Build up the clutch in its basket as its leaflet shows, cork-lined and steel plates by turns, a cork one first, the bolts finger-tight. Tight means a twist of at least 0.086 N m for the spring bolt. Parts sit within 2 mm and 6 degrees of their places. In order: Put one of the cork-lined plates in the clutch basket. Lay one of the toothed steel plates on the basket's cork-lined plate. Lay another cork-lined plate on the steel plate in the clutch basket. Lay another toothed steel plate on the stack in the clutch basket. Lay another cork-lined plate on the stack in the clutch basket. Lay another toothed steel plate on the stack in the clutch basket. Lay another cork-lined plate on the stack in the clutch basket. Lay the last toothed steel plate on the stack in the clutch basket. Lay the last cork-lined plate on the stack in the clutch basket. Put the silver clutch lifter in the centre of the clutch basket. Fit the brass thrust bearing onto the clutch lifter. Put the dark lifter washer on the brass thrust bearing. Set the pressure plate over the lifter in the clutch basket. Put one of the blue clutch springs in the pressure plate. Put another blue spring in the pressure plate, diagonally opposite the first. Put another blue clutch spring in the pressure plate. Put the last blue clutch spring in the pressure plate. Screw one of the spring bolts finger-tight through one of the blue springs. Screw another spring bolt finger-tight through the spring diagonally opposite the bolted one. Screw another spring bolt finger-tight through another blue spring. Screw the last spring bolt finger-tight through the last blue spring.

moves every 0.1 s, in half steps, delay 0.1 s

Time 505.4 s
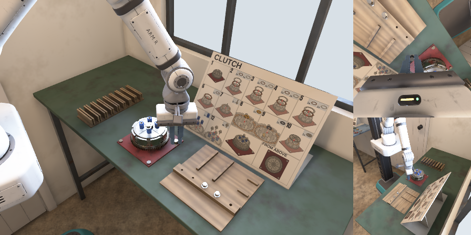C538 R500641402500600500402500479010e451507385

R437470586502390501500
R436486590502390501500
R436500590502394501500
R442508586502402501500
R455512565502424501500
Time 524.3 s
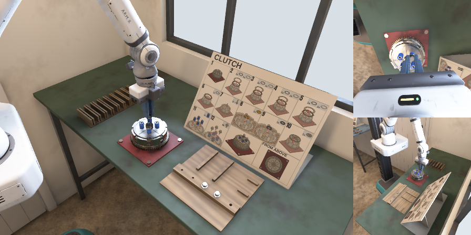C538 R479642433500600500568500573010e438505404

R504502495498620499500
R504502495498620499500
R504502495498618499500
R502502495498600499500
R502502496498576499510
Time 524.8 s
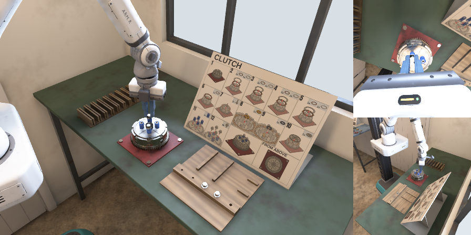C538 R479642433500600501595500469010e438505404

R502502496498544499509
hold
hold
hold
hold
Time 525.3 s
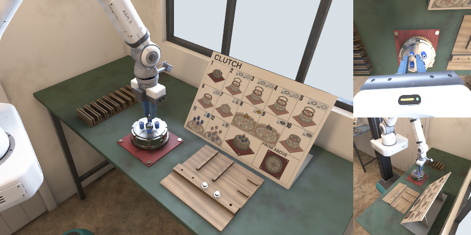C538 R479642433500600500578500437019e439505404

hold
hold
R500498500500454500500
R500498500500408500500
R500500500500384500500
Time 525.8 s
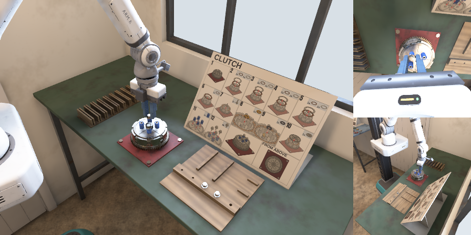C538 R479642433501600500589500454019e438505404

R498500499500382500500
R498500499500382500500
R500498500500382500500
R500500500500380500500
R500500500500380500500
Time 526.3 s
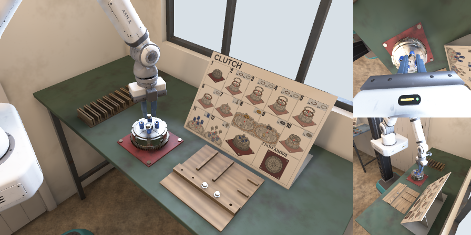C538 R479642433501600500585499553019e438505404

R501500498500382500500
R501498498500382500500
R500498500500382500500
R500500500500382500500
R500500500500382500500
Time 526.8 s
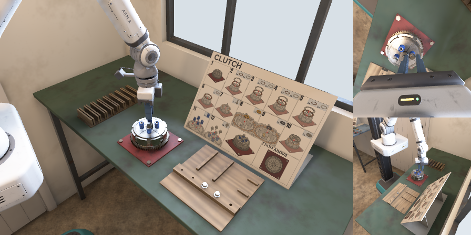C538 R479642433501600500497500600019e438504404

R500500500500380500500
R500500500500380500500
R500500500500382500500
R500500500500382500500
R500498500500382500500
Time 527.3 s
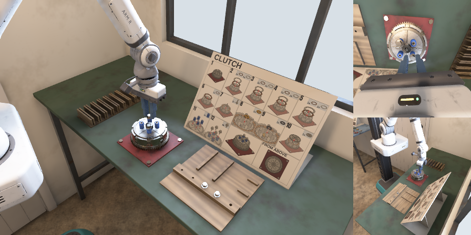C538 R479642433501600501412500548019e438505404

R498498499500380500500
R500500500500380500500
R500500500500382500500
R500500500500382500500
R498498499501382498500
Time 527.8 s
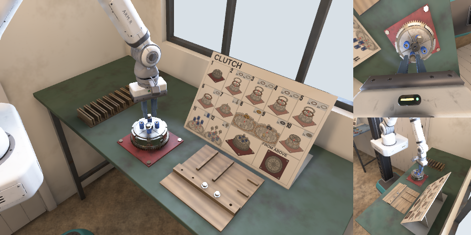C538 R479642433500600501410500457019e439505404

R498500499501384498500
R500500500500402500500
R500500500500426500480
R500500500500458500500
hold
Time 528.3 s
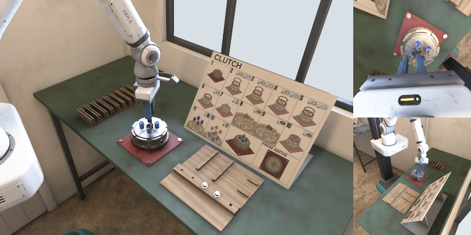C538 R479642433500600500482500402015e438505404

hold
R500498500500500500500
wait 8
R500498500500546500500
R500498500500592500500
R500498500500618500500
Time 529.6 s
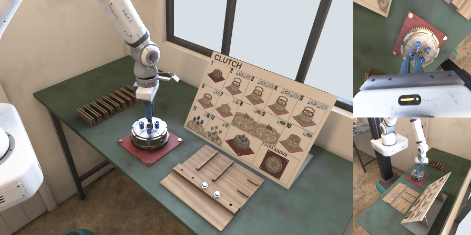C538 R479642433500600500483500401010e438505404

R500498500500618500500
R500498500500618500500
R502498501500618500500
R502498501500620500500
R502498501500620500500
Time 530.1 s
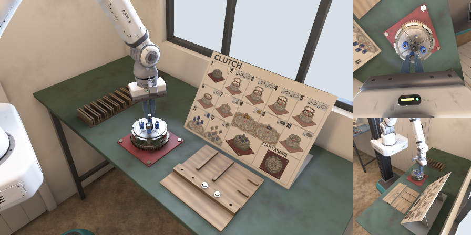C538 R479642432501600501404501472010e438505404

R504498502500618500500
R504498502500618500500
R504498502500618500500
R504498502500620500500
R504498500500620500500
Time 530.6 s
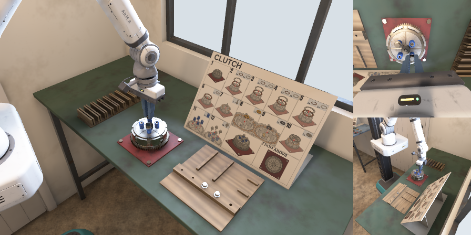C538 R479642432500600500428500569010e438505404

R506498501501618498500
R506498501499618497500
R506498501498618499500
R505498498498618499500
R505498498501620498500
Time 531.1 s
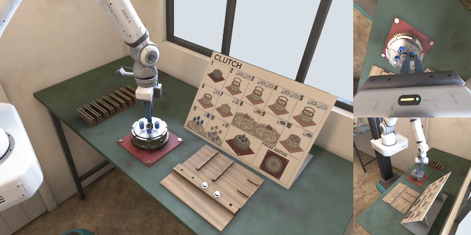C538 R479642433500600500513500599010e438505404

R505498498499620497500
R505498498499618497500
R503498497498618499500
R504498495498618499500
R503498497498620499500
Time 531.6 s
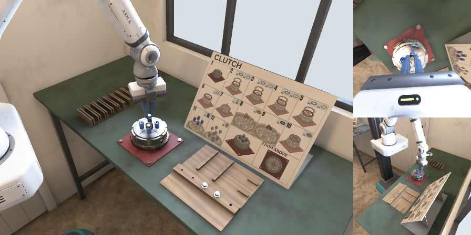C538 R479642433500600500596500529010e438505404

R503498497498616499500
R502498496498598499500
R502498496498574499510
R502498496498542499509
hold
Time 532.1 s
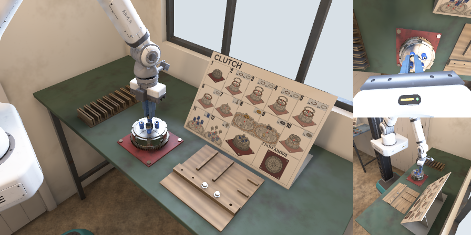C538 R479642433500600500585500447010e438505404

R500498500500502500500
hold
hold
hold
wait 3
R498500499
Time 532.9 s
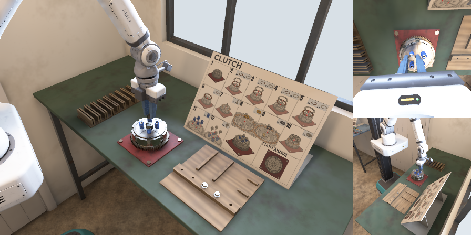C538 R479642433500600500578500437019e438505404

R498502499
hold
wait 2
R500500500500454500500
R500500500500408500500
R500500500500384500500
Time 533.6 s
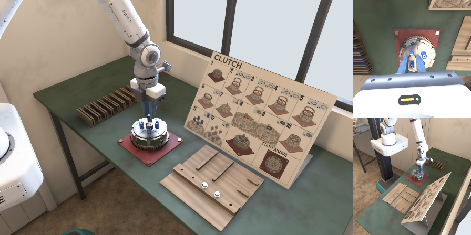C538 R479642433500600500584500446019e438505404

R500498500500382500500
R500498500500382500500
R500500500500382500500
R500500500500382500500
R500500500500380500500
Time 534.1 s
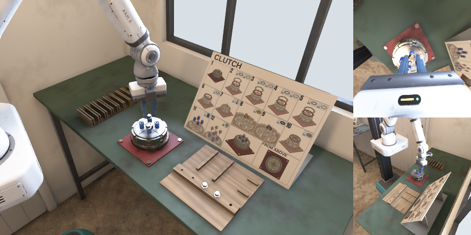C538 R479642433501600500590499544019e438505404

R500500500500380500500
R499500497500382500500
R501500498500382500500
R500498500500382500500
R500500500500382500500
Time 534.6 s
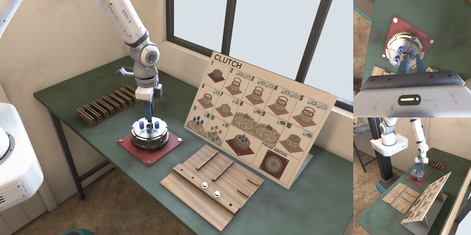C538 R479642432501600500517500598019e438505404

R500500500500382500500
R500500500500380500500
R500498500500380500500
R498500499500382500500
R500500500500382500500
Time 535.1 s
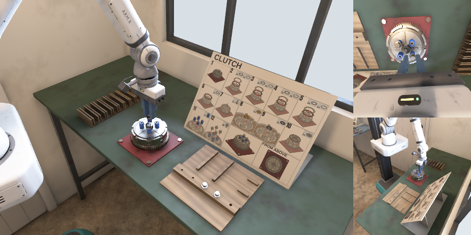C538 R479642433501600501417500556019e438505404

R500500500500382500500
R500498500500380500500
R500500500500380500500
R500500500500382500500
R500500500500382500500
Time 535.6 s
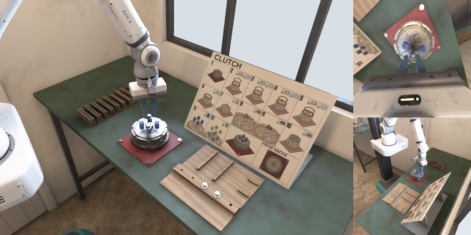C538 R479642433500600501410501457019e438505404

R500500500500384500500
R498500499501402498500
R498500499501426498480
R500498500500458500500
hold
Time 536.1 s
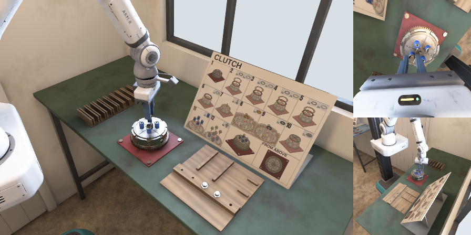C538 R479642433500600501472501404019e438505404

R500500500500498500500
hold
hold
hold
hold
R500500500500544500500
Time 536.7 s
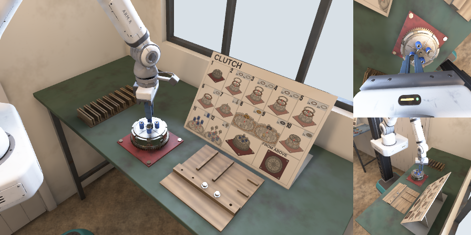C538 R479642433500600500485500401010e438505404

R500500500500588500500
R500500500500612500500
R500500500500614500500
R500500500500614500500
R500500500500614500500
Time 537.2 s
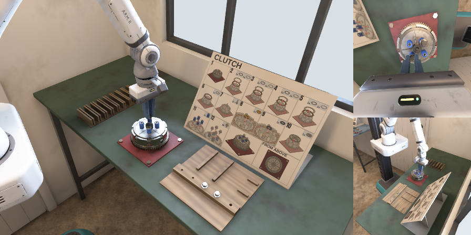C538 R479642432501600500419501441010e438505404

R502500501500614500500
R502500501500614500500
R502500501500614500500
R504500502500614500500
R504500502500614500500
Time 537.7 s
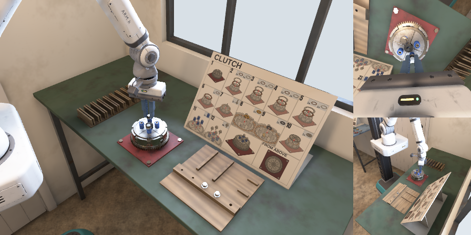C538 R479642432501600500407500537010e438505404

R504500502500614500500
R504500502500614500500
R504500500500614500500
R504500500501616498500
R504500500499616497500
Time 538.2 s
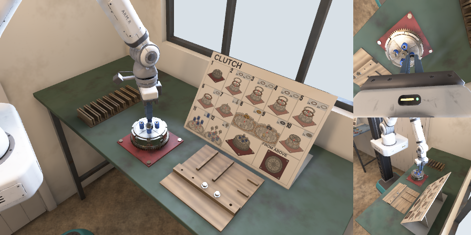C538 R479642433500600500481500598010e438505404

R505500498498614499500
R505500498500614500500
R505500498500614500500
R505500498499612497500
R504500495498596499500
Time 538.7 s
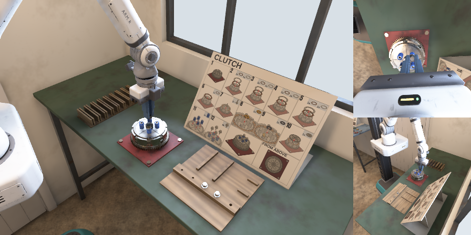C538 R479642433500600501572500569010e438505404

R504500495498580499500
R504500495498566499500
R504500495498558499500
R504500495498552499500
R502500495498548499500
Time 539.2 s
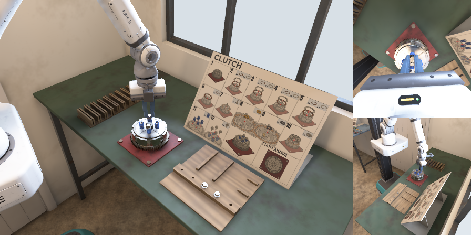C538 R479642433500600500599500512010e438505404

R502500496498544499500
R502500496498542499500
R502500496498540499500
R502500496500538500500
R502500496500526500500
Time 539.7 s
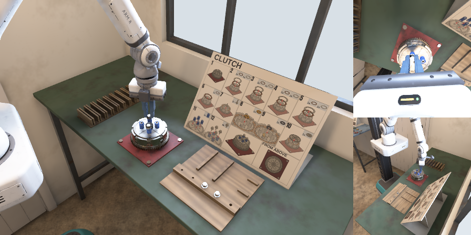C538 R479642433500600500597500476011e438505404

hold
hold
hold
R503500497498502499511
hold
hold
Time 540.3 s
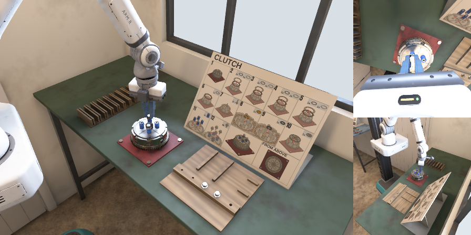C538 R479642433500600500595500468011e438505404

R498500499
hold
hold
hold
R505492494500490500500
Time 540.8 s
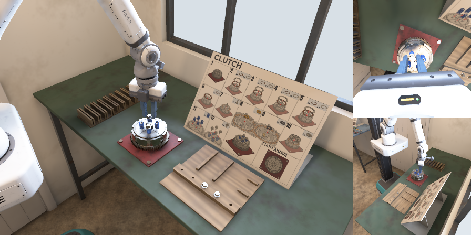C538 R479642433500600500595500468022e438505404

R512484483500474500500
R528486462502448501500
R542494444502422501500
R553502430500402500500
R558504425500392500500
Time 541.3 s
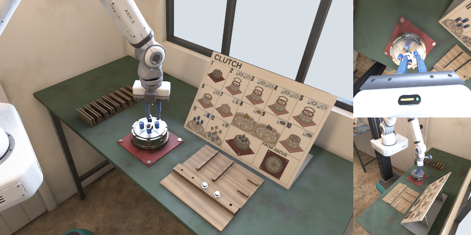C538 R484640426500600500600500501022e440504399

R558504423500388500500
R559506421500388500500
R557506421500388500500
R557504422500388500500
R557504422501386498500
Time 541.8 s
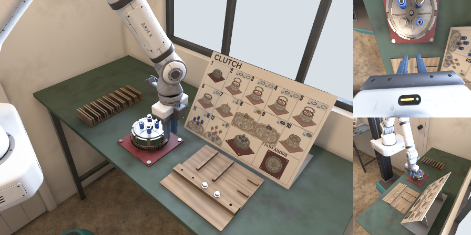C538 R499642406500600500557500582022e449506388

R559506421501386498500
R562512420500388500500
R561522418500390500500
R560542420500400500500
R555558426501416498500
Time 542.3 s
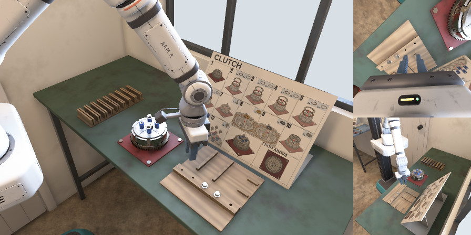C538 R514644386500600501463499593022e458512376

R539556447499446497500
R522540470499472497500
R509518489
hold
hold
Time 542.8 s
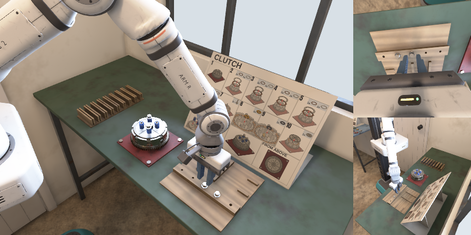C538 R523655374500600501427500569022e466523370

hold
R500500500500498500500
R500500500
R500502500
R499506502
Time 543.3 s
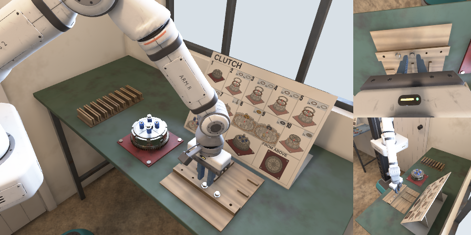C538 R523656374500600500427500568022e466523370

R500514500
R500522500
R500524500
R498520499
R500512500
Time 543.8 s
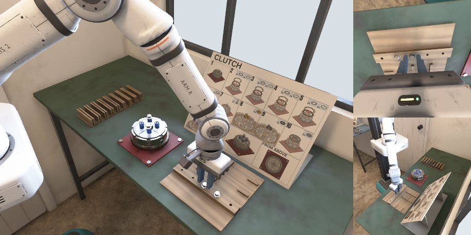C538 R523660374500600500427500568022e468526370

hold
hold
R498500499500500500478
hold
hold
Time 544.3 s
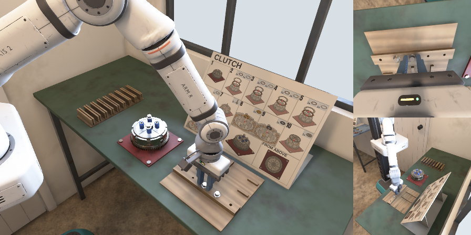C538 R523661374500600500427500568018e469527370

hold
hold
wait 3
R499484502
R498468505500496500500
R488452517500480500500
